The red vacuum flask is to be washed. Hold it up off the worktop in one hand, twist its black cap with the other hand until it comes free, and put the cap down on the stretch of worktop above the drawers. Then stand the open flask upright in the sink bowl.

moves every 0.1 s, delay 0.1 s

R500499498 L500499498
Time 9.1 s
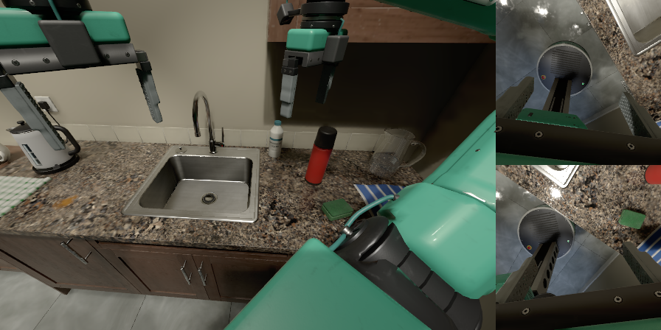C537 R529533342500600500576500565110e614502314 L452528309500600500576500565110e393490239 E459538

R500501498 L500501498
R500506498e499506501 L500506498e500507501
R500512498e499514501 L500513498e500515501
R500518498e499520501 L500519498e500521501
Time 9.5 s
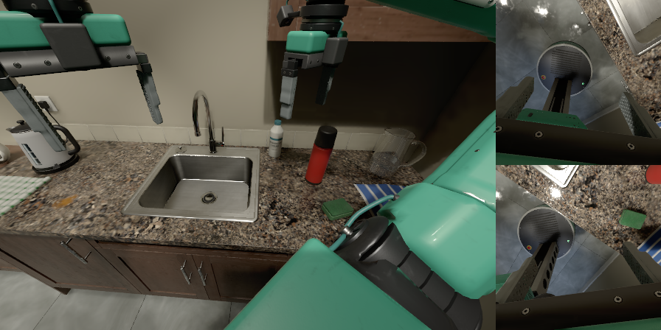C537 R529534342500600500576500565110e614501314 L452528309500600500576500565110e393489239 E459538

R500524499e500523502 L500524498e499523502
R500526499e500523502 L500526498e499524502
R500523498e500522501 L500524498e499523502
R500520497e499521501 L500520498e500522501
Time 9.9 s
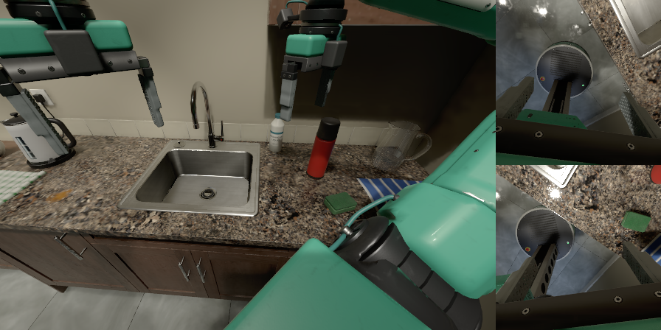C537 R529535342500600500576500565110e614503314 L452530309500600500576500565110e392490239 E459538

R500520497e499521501 L500519498e500522501
R500520498e499521501 L500520498e500522501
R500520499e499520501 L500520499e500522501
R499520499e499521501 L500520498e500522501
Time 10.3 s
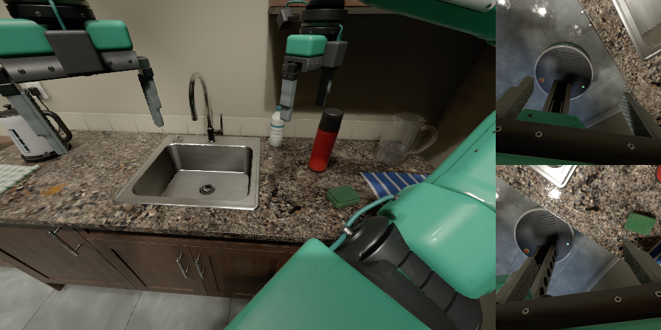C537 R529535342500600500576500565110e615503314 L452530309500600500576500565110e392490239 E459538

R499520498e499521501 L500521498e500522501
R500519498e499521501 L500520498e501521501
R500519498e499520500 L499519498e501521501
R500520498e499521501 L500520498e500522501
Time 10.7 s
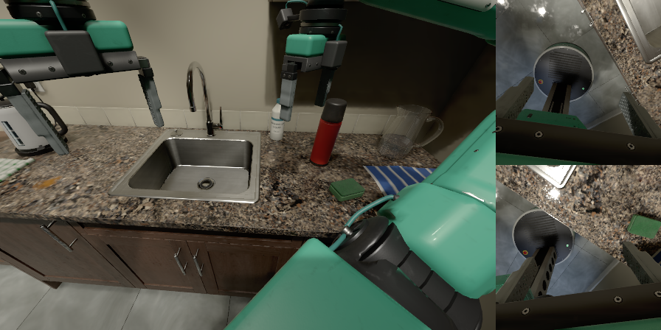C537 R529535342500600500576500565110e614503314 L452529309500600500576500565110e393490239 E459538

R500518498e499520500 L500518498e501521501
R500513498e498517499 L500513499e502519500
L500506498
L500501498
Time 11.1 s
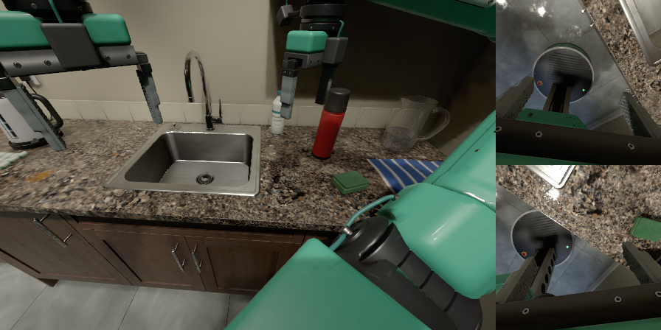C537 R529533342500600499576501565110e614502314 L452528309500600500576500565110e393490239 E459538

hold
hold
R500500499
R500500499
R502501501500503500500
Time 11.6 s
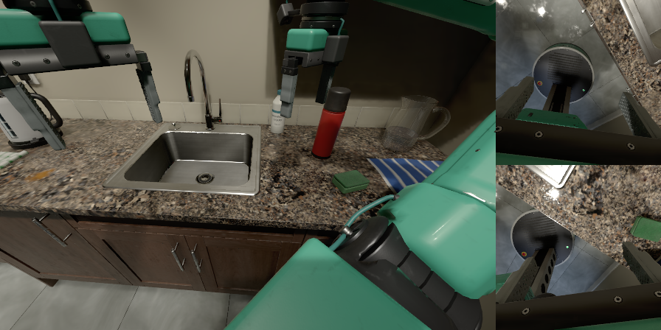C537 R529534342500600500576501565110e614502314 L452528309500600500576500565110e393490239 E459538

R504502505500508500500
R509506513500517500500
R513510520501526500500
R517513526501533500500
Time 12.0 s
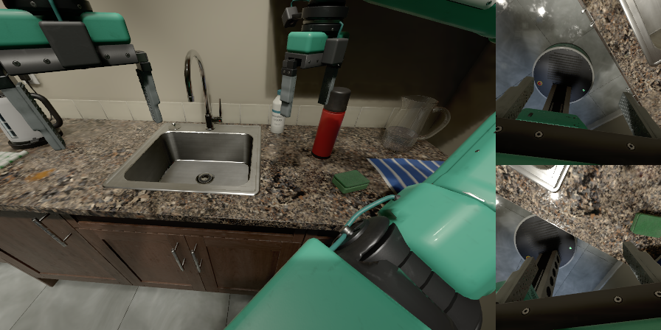C537 R532536348500600500589501546110e616503313 L452528309500600500576500565110e393490239 E459538

R519513529500536500500
R517512527500534500500
R514510522501528500500
R512508518501523499500
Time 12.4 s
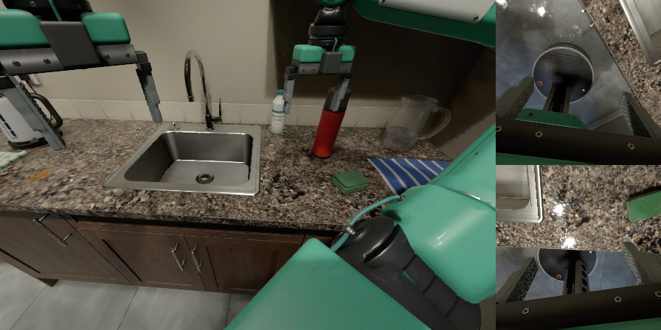C537 R539541358499600499600501505110e617503310 L452528309500600500576500565110e393490239 E459538

R511507516501520500500
R511507516500519500500
R512507516500518500500
R513508517501518499500
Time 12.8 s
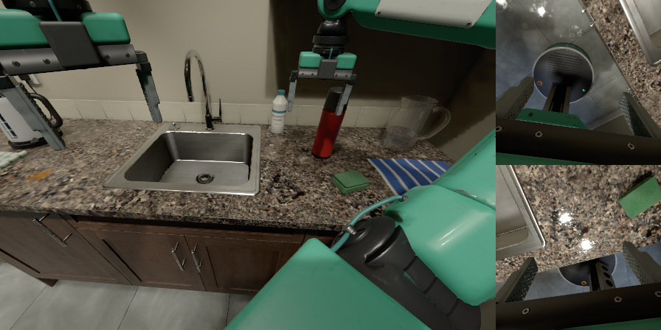C537 R544545366499600499597500475110e617502309 L452528309500600500576500565110e393490239 E459538

R513508519501518500500
R514508521501519500500
R517509524500519500500
R520510527500516500500
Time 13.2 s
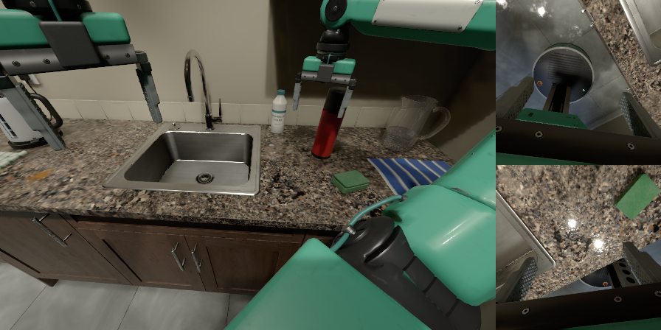C537 R550549375500600500587500450110e616501309 L452528309500600500576500565110e393490239 E459538

R522511528500513500500e497502508
R519508523501508500500
R513504515501504500500
R506501507
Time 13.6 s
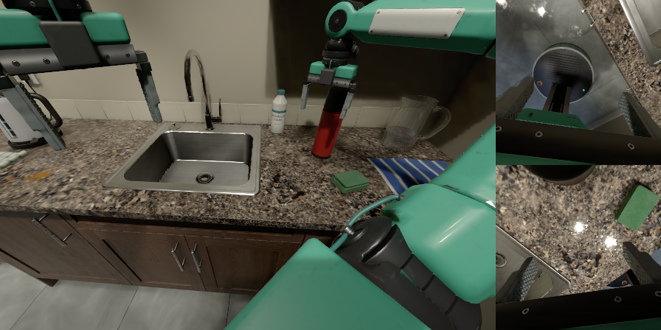C537 R558553385499600500577500437110e615502311 L452528309500600500576500565110e393490239 E459538

R502500501
hold
hold
hold
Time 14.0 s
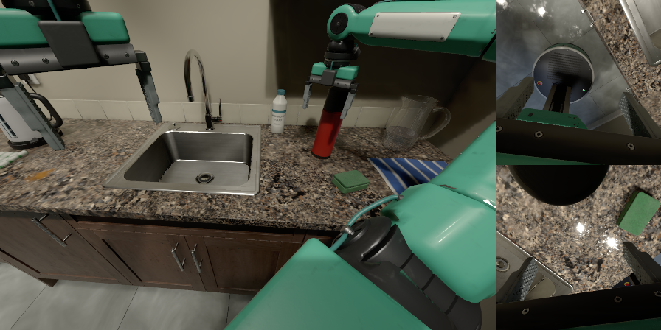C537 R559554387499600500577500436110e615503312 L452528309500600500576500565110e393490239 E459538

hold
R500498498
R500497497
hold
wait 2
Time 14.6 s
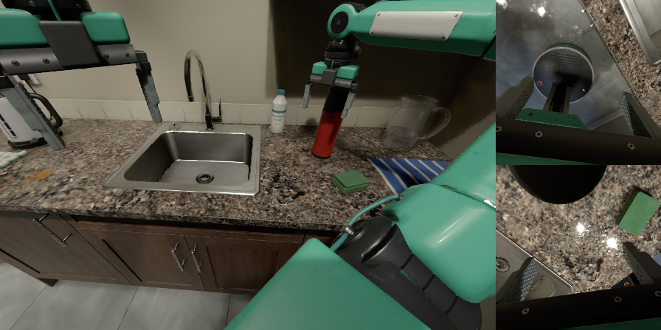C537 R559553386499600500577500436110e616502311 L452528309500600500576500565110e393490239 E459538

R503499502
R507500506
R513500513
R518500519
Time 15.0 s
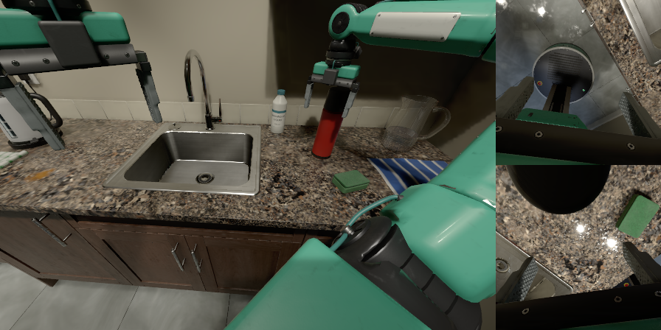C537 R563553391500600500577500436110e616503313 L452528309500600500576500565110e393490239 E459538

R521500524
R523500525
R523500524
R520500522e495504512
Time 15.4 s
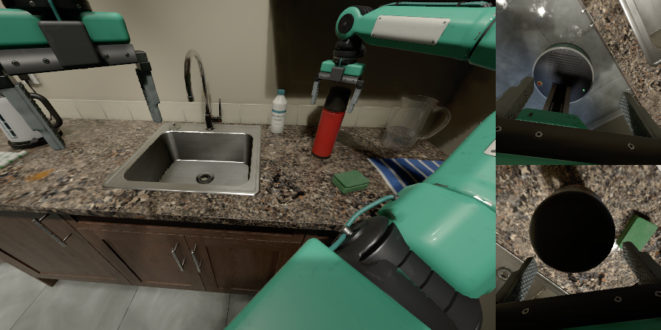C537 R572554400499600500577500436110e615507317 L452528309500600500576500565110e393490239 E459538

R515500516e494501510
R510499510
hold
hold
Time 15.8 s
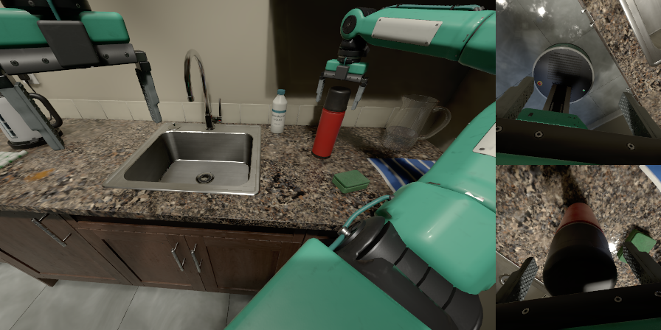C537 R576554405500600500577500436110e614507320 L452528309500600500576500565110e393490238 E459538

hold
R500499498501500500460
R500499499500500500460
R500499499500500500460
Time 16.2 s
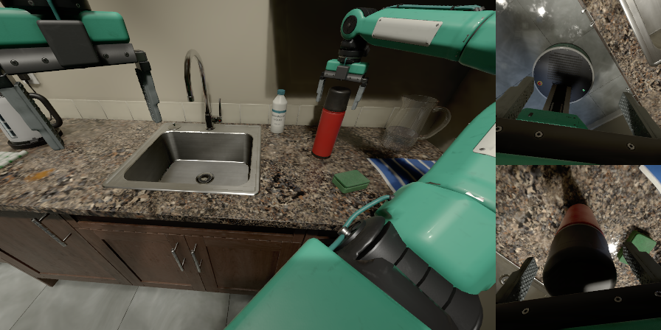C537 R576554406500600500577500436110e614507320 L452528309500600500576500565110e393490239 E459538

hold
R500498498500500500460
R500498498500500500460
R500498498500500500490
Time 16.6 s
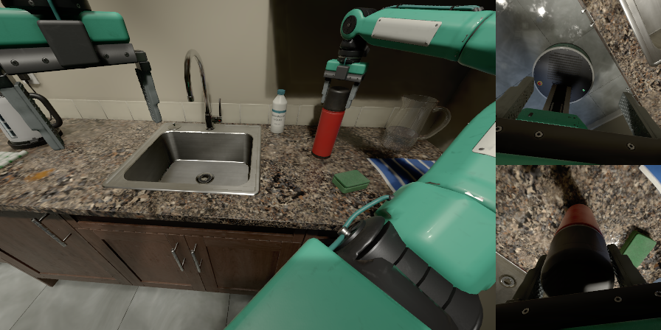C537 R576554406500600500577500436072e614507320 L452528309500600500576500565110e393490239 E459538

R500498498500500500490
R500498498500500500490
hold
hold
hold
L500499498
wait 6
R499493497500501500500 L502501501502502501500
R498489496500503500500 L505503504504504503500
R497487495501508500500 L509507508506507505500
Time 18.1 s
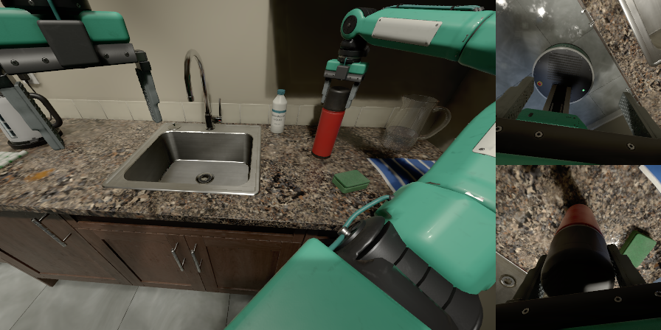C537 R576553405499600500576500435072e613506319 L453528310499600502577500563110e393489239 E459538

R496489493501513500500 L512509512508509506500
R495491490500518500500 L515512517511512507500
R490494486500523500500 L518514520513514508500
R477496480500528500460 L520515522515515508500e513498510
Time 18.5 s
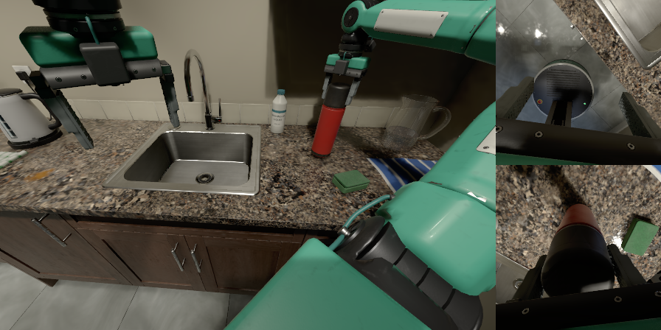C537 R574550403499600500561501421074e612502316 L458533316491598515586500551110e398489243 E459538

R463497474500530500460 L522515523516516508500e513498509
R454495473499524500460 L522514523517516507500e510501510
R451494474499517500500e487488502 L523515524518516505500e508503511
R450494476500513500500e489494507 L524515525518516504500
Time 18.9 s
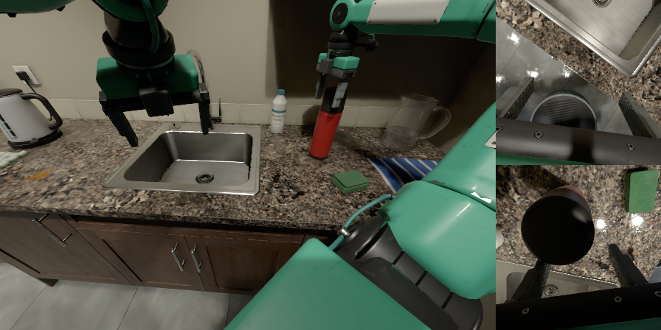C537 R559548393500600500528500404075e606493313 L467539327487591540595500530110e402489247 E459538

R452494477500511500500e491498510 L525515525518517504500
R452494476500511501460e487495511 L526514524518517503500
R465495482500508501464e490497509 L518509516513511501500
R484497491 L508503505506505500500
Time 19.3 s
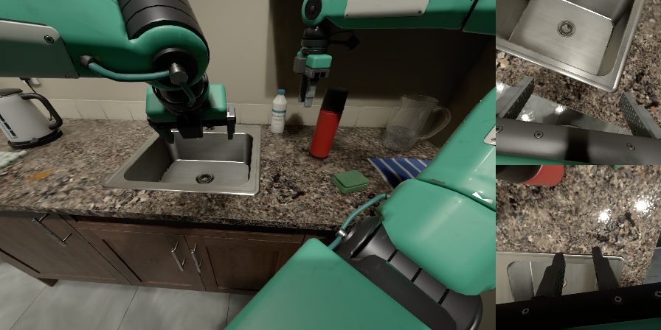C537 R539547384501600500511500401016e602491316 L478546337495578563600501508110e404491251 E459538

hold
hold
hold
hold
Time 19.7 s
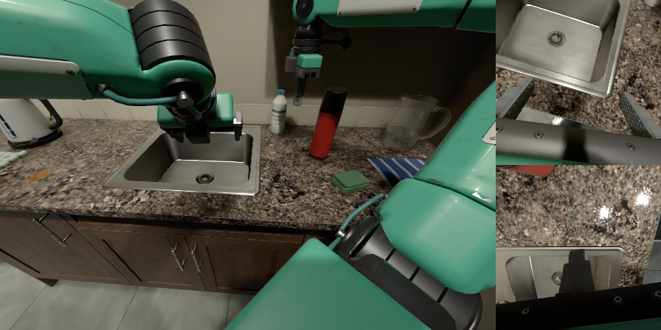C537 R537546384500600500510500400000e602492316 L479546338496576565600500505110e404491251 E459538

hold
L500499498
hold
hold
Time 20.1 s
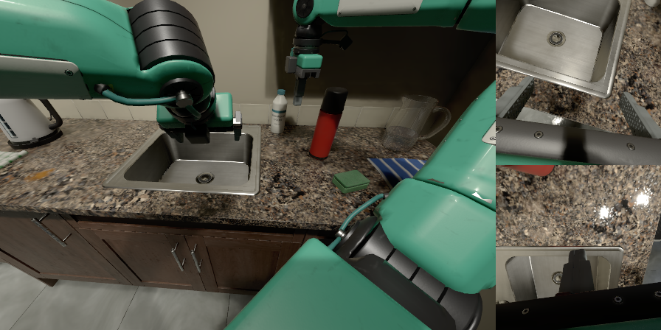C537 R537546384500600500510500400000e602492317 L479546338496576565600500506110e404491251 E459538

R504501501500497500517
R508503504500493500540
R513505507500490500534
R515506508500489500538
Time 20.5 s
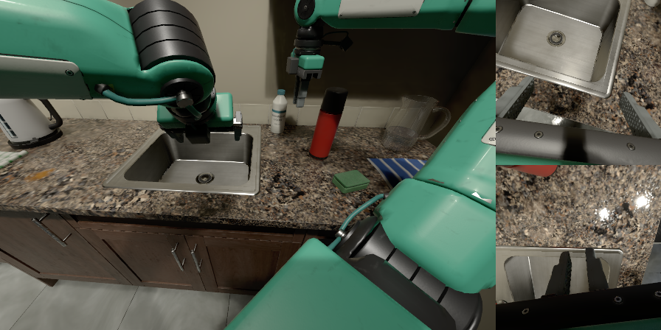C537 R539547385500600500516500401040e604495318 L479546338496576565600500506110e404491251 E459538

R516507509500488500500
R516507509500488500527
R515506509501488500500
R516505509501489500521
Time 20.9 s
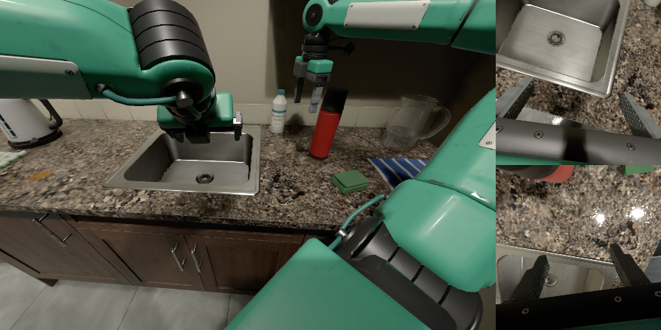C537 R546551390500600500533500406091e609501320 L479546338496576565600500506110e404491251 E459538

R521505512500490500500
R528505515500491500500
R534504517500494500500
R536502518
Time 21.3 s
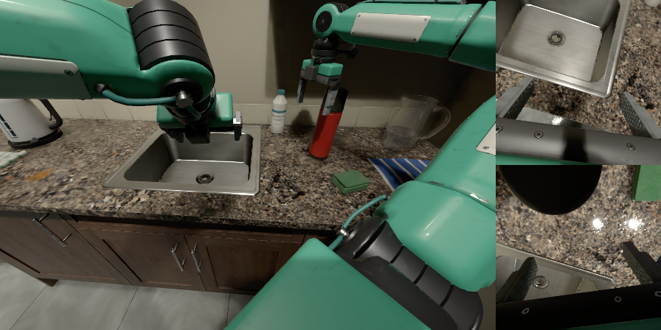C537 R556553396499600500546501411110e613508321 L479546338496576565600500506110e404491251 E459538

R536500518e504507501
R533500516
R525499512
R517499507
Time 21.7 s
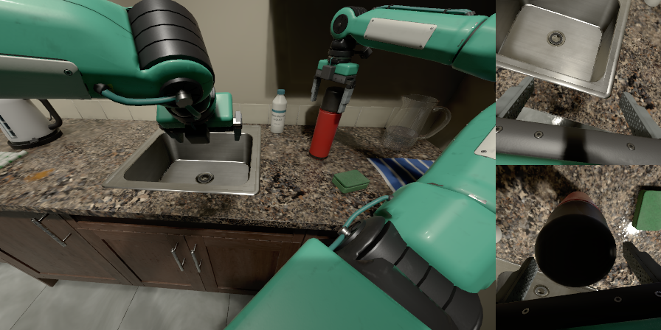C537 R570554403499600500547501412110e615511322 L479546338496576565600500506110e404491251 E459538

R508499503
hold
hold
R500498498500500499460
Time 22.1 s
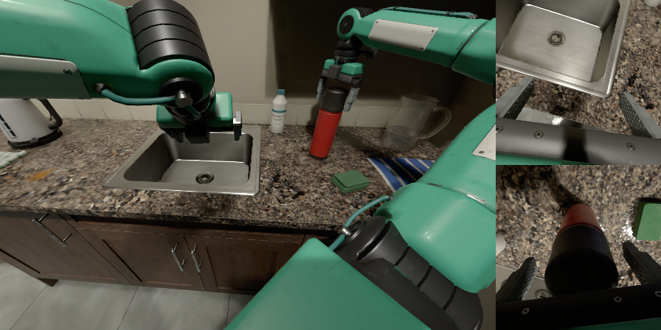C537 R573554405499600500547500412110e615511322 L479546338496576565600500506110e404491251 E459538

R500498498500500500460
R500499498500500500460
R500499498501500500460
R500499498500500500490
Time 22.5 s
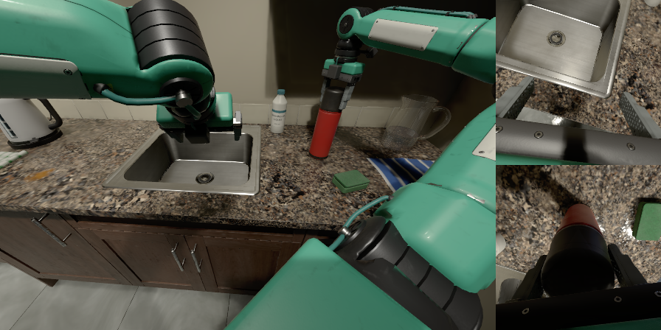C537 R573554405500600500547500412073e615511322 L479546338496576565600500506110e404491251 E459538

R500499499500500500490
R500499499500500500490
hold
hold
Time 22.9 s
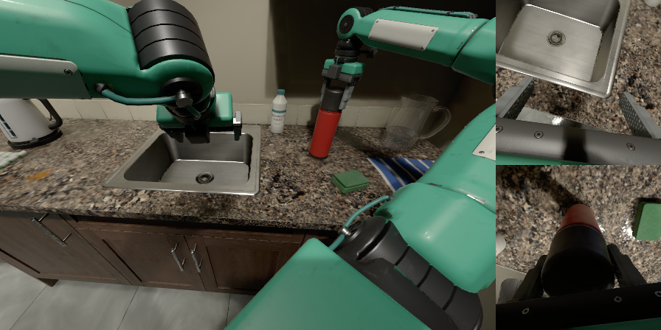C537 R573554405499600500547500412073e615511322 L479546338496576565600500506110e404491251 E459538

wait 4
R500500499
hold
hold
R499495498500502500500 L501500500501501500500
R498491497500504500500 L503501501502502500500
R497488495501509500500 L503501502503502500500
R495489491501514500500 L503500501503502500500
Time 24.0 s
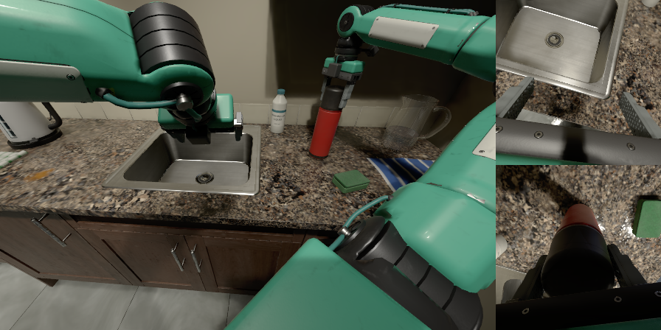C537 R573552404500600500541500409073e614509321 L480547339498575567600500504110e404492251 E459538

R491490486500522500500 L505502503504504500500
R484493482500528499500 L508504506506506500500
R470494477500527499500 L510505508507506500500
R456493473500521500500e485476493 L510505508507506500500
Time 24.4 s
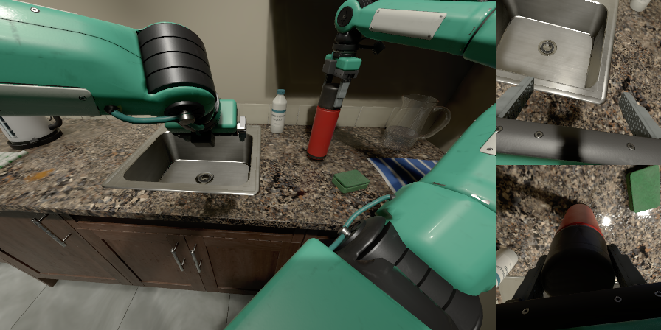C537 R565550398500600500507500400073e612503317 L483548342502570572600500497110e404493253 E459538

R449491472500512500500 L512505509509507500500
R447491473500506500500 L513506510510508499500
R447492474500503500500 L515507511510509499500
R448492475500503500500 L515507511509509498500
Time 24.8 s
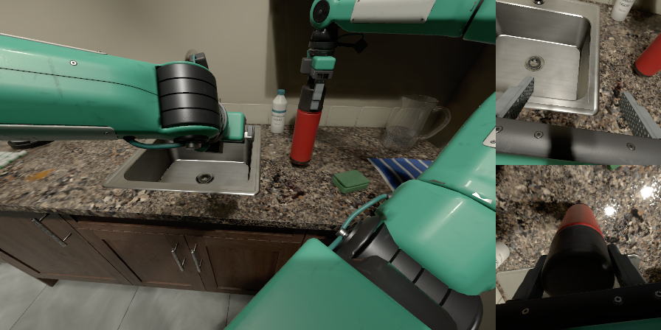C537 R544548388501600500493500400073e604493316 L488551347511560579599501486110e404497257 E459538

R448491475500503500500e480490511 L513505510509508498500
R447491474500502501500e479491512 L511505508508507498500
R447492474500502501500e477492514 L511504507507507499500
R447491474501503501500e474491514 L510504506507506499500
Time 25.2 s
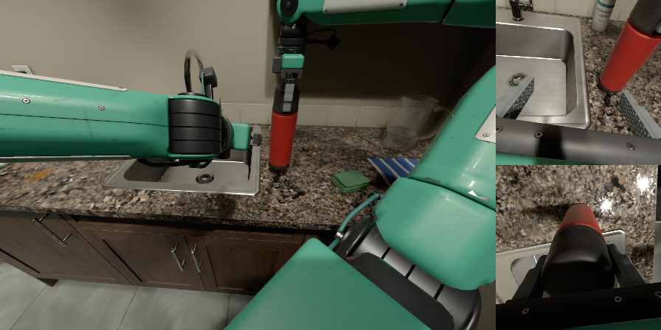C537 R522545378500600500489500401073e595488320 L494554351522550584597500475110e403503261 E459538

R450492475500503500500e474494516 L507503504505505498500
R456492478e475495515 L505502502503503499500e499508505
R468493484500501500500e480494510 L504500502503502499500e500505504
R480494489e486494504 L504500501503502499500
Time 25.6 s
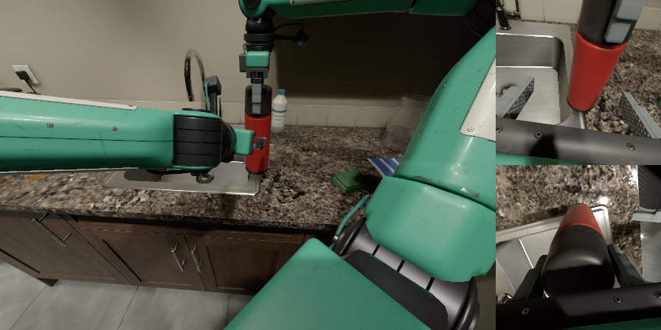C537 R505543370501600500485500401073e586485325 L497555353527545585595500470110e403506263 E459538

R491496494e492497501
Re496499501
hold
hold
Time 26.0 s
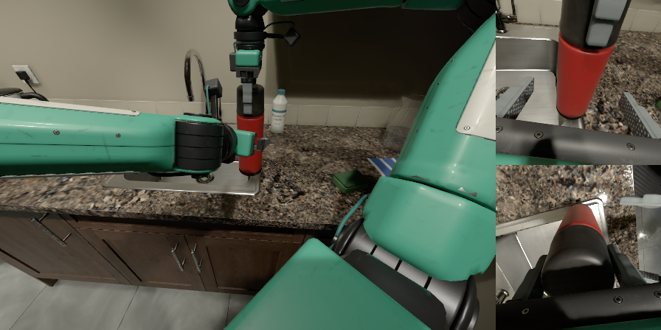C537 R502543369501600500485500401073e584484325 L497555353528544585595500469110e402507264 E459538

L500499498
hold
L500498497
hold
L500498497
hold
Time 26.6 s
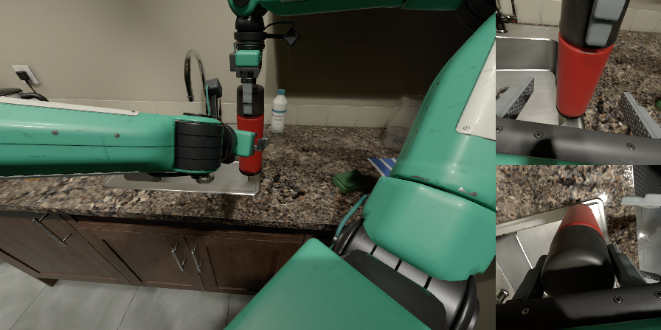C537 R502543369501600500485500401073e584484325 L497555353528544585595500469110e402507264 E459538

hold
hold
R499498498500501500500 L501501503
R499498498500502500500 L503503509
R500498498 L507508518
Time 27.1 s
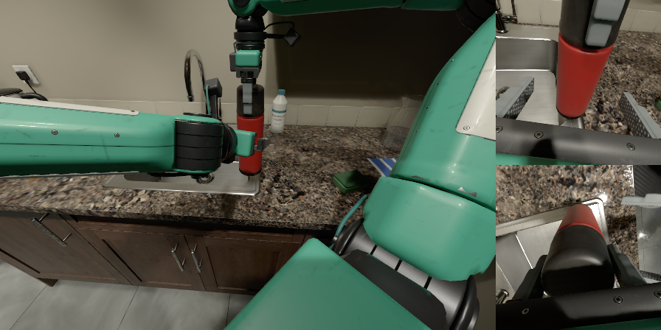C537 R502543369501600500484500401073e584484325 L497556354528544585595500469110e403508265 E459538

R500497498500502500500 L510512525
L512514528
R500497498500502500500 L511513527
R500498498 L508509520
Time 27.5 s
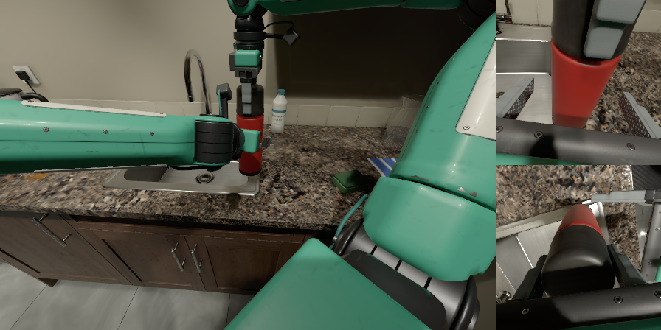C537 R502543369501600500482500402073e583484324 L502561365528544585595500469110e410514272 E459538

R500498498501501500500 L505505512
L502502504
L501500500
hold
